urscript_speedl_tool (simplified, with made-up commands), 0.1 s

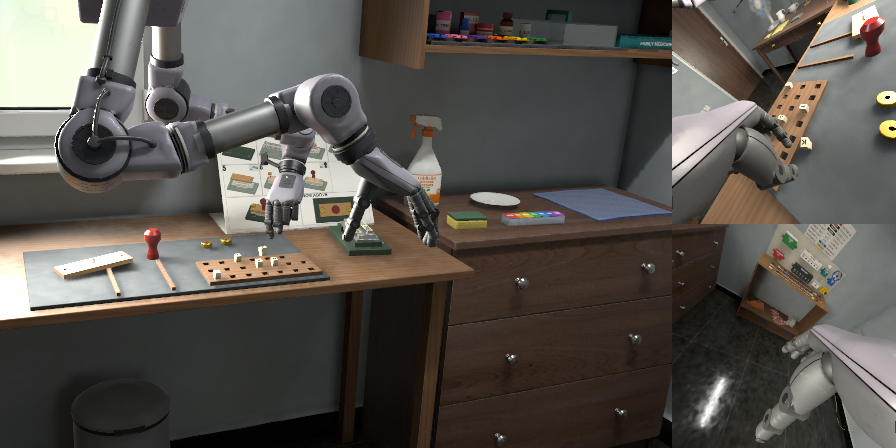R 97 341 1088, 0 100 0, 99 0 15, 96, tips 15 -12 123, 26 105 124, 5 106 125, -16 106 122, -40 102 103. L -108 545 1714, 1 100 0, 22 0 98, 13, tips 15 -27 125, 22 -66 125, 5 -44 74, -11 -40 66, -27 -37 60. Base. Camera 1413, 2 29 96, 100 -6 0

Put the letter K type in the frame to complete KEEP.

right: speedl(in_tool([0.000, 0.000, 0.000, 0.00, 0.00, 0.00]), a=5)
right: rq_move(0)
right: set_thumb([0.000, 0.000, 0.000])
right: set_index([0.000, 0.000, 0.000])
right: set_middle([0.000, 0.000, 0.000])
right: set_ring([0.000, 0.000, 0.000])
right: set_little([0.000, 0.000, 0.000])
left: speedl(in_tool([0.047, -0.055, 0.018, -0.01, 0.01, 0.60]), a=5)
left: rq_move(221)
left: set_thumb([0.000, 0.000, 0.000])
left: set_index([0.000, 0.000, 0.000])
left: set_middle([0.000, 0.000, 0.000])
left: set_ring([0.000, 0.000, 0.000])
left: set_little([0.000, 0.000, 0.000])
set_base([0.000, 0.000, 0.00])
